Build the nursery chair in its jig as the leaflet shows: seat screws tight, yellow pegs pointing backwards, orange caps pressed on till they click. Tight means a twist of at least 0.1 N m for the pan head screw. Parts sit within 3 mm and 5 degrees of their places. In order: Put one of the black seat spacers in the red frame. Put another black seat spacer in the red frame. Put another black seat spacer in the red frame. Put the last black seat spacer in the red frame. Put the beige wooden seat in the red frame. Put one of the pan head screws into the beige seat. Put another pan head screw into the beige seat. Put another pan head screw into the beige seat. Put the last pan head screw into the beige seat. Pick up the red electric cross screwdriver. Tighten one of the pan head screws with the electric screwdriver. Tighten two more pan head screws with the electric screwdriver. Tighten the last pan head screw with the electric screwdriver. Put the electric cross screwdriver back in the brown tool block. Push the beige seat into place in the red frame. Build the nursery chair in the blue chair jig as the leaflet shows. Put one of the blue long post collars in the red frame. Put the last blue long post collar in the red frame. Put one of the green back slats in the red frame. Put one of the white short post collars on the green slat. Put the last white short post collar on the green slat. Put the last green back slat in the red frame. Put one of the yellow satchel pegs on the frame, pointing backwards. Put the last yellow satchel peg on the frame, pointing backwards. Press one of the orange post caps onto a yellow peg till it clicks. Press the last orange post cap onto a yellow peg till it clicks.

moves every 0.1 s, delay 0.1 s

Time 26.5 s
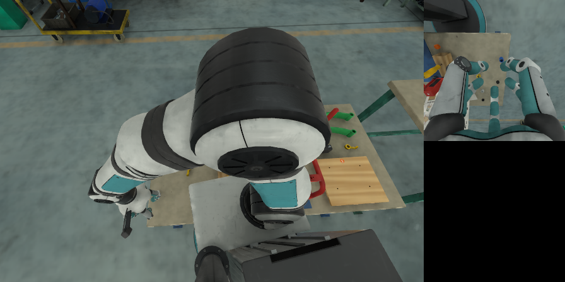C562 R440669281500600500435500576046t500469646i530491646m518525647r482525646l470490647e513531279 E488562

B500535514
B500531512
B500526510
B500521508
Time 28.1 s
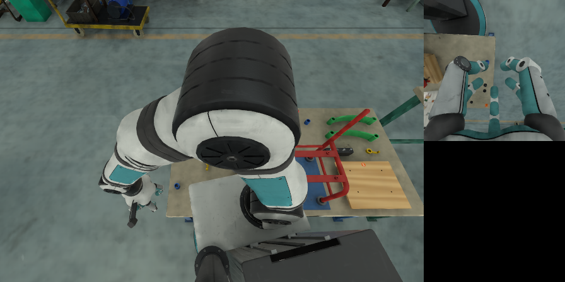C562 R442676289500600500438500578048t500468646i530490646m518525647r481525646l470490647e507533280 E488562

R512533543500506500500t500499500i501500500m501501500l499499500
R512534543501507501500
R511533543501507501500t500499500i502500500m501501500r499501500l499499500
R511533543501507500500l499500500
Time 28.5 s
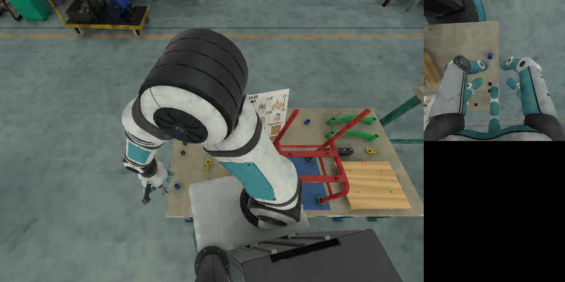C562 R447690307500600500446500584050t500467646i531490647m519527647r481526646l469490647e497539290 E488562

R510534543501507500500t500499500i501499500m501501500r499501500l499500500
R509534543501507500500l499500500
R509533543501507500500t500498500i501499500m501501500r499501500l499500500
R509533543501507500500t500499500i501500500
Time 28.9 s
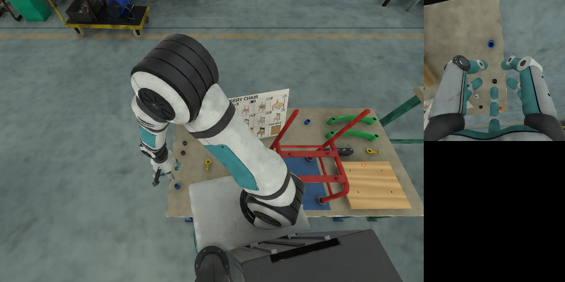C562 R451705326500600499455501589052t500466646i532489647m520528647r480527646l468489647e489548304 E488562

R508534543501507501500t500499500r499501500l499500500
R507534543501507501500i501500500m500501500
R506534542501506500500t500499500i501500500r499501500l498499500
R505534542501505500500m500501500
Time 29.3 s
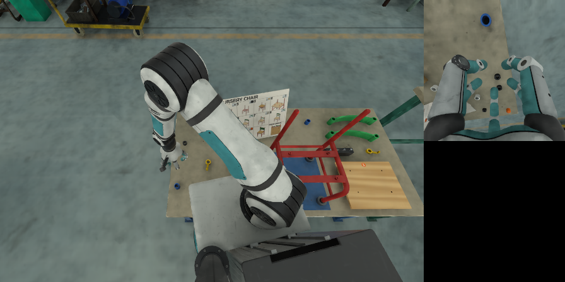C562 R454721345500600499464501593054t500465646i533489647m521528647r479528646l467489647e484562319 E488562

R505535541501504500500
R506534539
R505532535
R504526525
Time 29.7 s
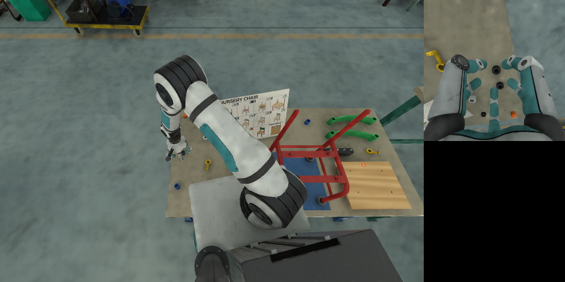C562 R456736362501600500469501595056t500464646i534489647m521529647r479529646l465489647e484578333 E488562

R502518515
R501509507
R501502501
hold
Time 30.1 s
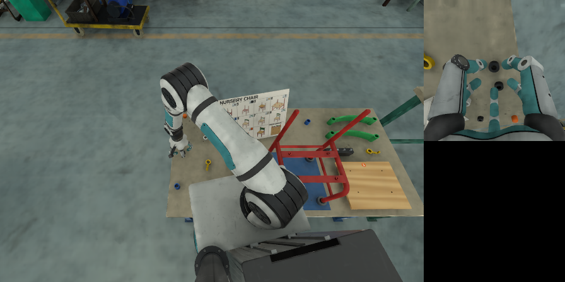C562 R456743368500600500469500595056t500464646i534489647m521529647r479529646l465489647e484587338 E488562

hold
hold
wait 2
R501498498
hold
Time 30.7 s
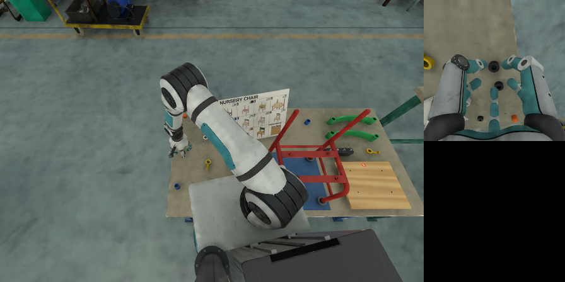C562 R456743368500600500469500595056t500464646i534489647m521529647r479529646l465489647e484587338 E488562

hold
hold
R501507500t500503500i497501500m498497500r502498500l504501500
R501515500t500502500i497501499m498496499l504501499
R501520500t500506498i491503497m494492497r505494498l509503497
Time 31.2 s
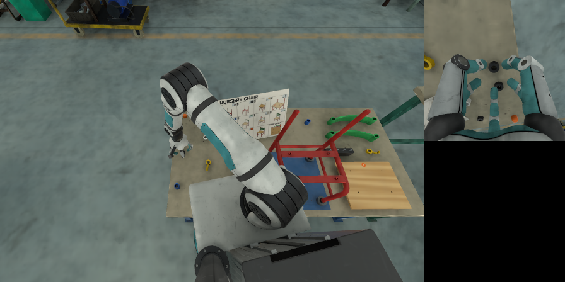C562 R456744368500600500469500595055t500465646i533489647m521529647r479529646l466489647e483588338 E488562

R501521500500500501500t500502500i498500500m499498500r501499500l502501500
R501517499t500504501i497501501m498497501r502497501l503501501
R501510499t500502501m499498501r501498501
R501504499500500500500t500504500i497501500m498497500r502497500l504501500
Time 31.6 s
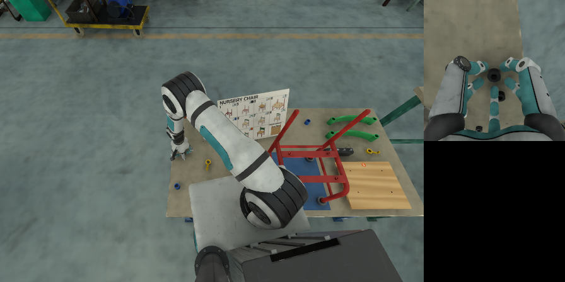C562 R456753368500600500469500595046t500469646i529491646m518524646r481526646l471490646e482596340 E488562

Rt500501499i498501499r501498499l502501499
Rt500505499i494502498m496495498r504495498l506502498
Rt500507497i490503496m494492495r506492496l509503496
Rt500509497i488504495m492489494r508489495l512504495
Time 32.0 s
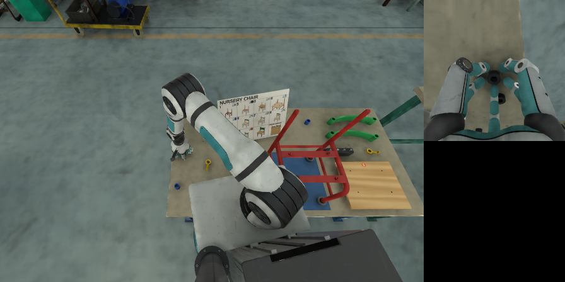C562 R456754368500600500469500595038t500472646i526492646m515521646r484522646l474492646e482597340 E488562

Rt500508497i489504495m493491495r507491495l511504495
Rt500506498m495493497r505494497
Ri493502497
Rl508503496
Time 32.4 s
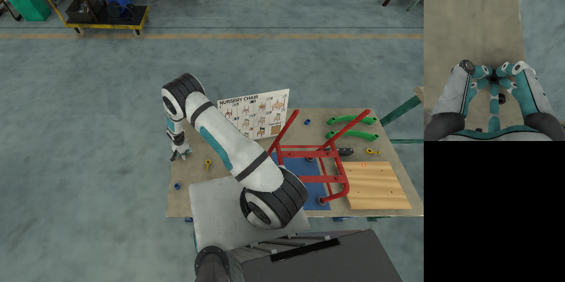C562 R456754368500600500469500595022t500479644i518494643m511515643r489515643l481494643e482597340 E488562

Rm495493496
hold
hold
R503493500
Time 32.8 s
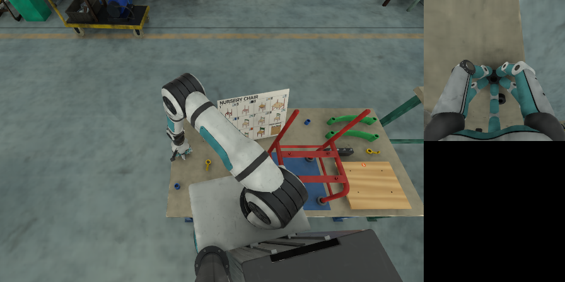C562 R456754368500600500469500595022t500479644i518494643m510514643r489515643l481494643e482597340 E488562

R506485499
R514477497r503495497
R523472496
R531466495
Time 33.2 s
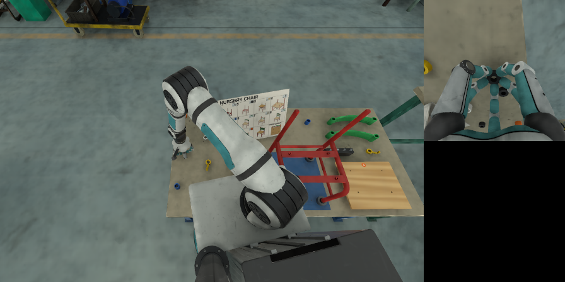C562 R461747367500600500469500595022t500479644i518494643m510514643r489515643l481494643e484591340 E488562

R535462494
R538461493
R538461493
R538461493
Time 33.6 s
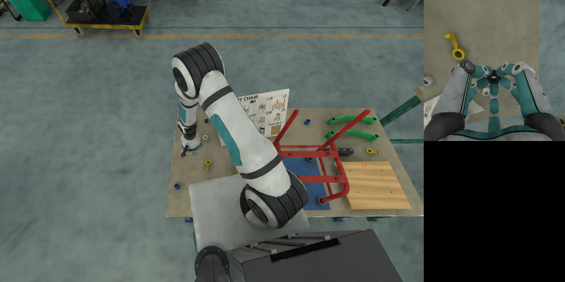C562 R475731365499600500469500595022t500479644i518494643m510514643r489515643l481494643e493574339 E488562

R538461493
R538461493
R538461494
R538461494
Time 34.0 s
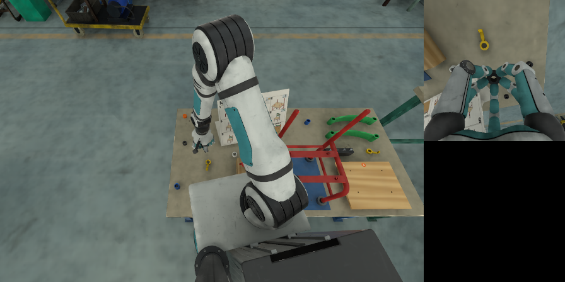C562 R491715362499600500469500595022t500479644i518494643m510514643r489515643l481494643e506557334 E488562

R538461493
R539461493m495493495
R539461493
R539461493
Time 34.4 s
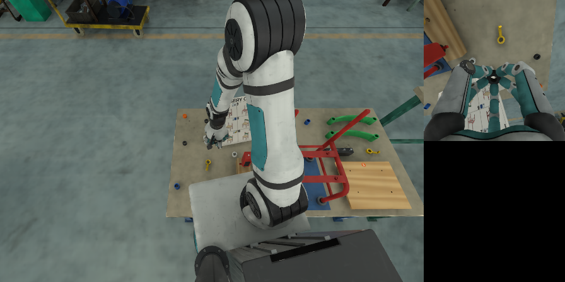C562 R508698360499600500469500595022t500479644i518494643m510514643r489515643l481494643e521543324 E488562

R538461493
R538461493r504496498
R539462493
R539462493
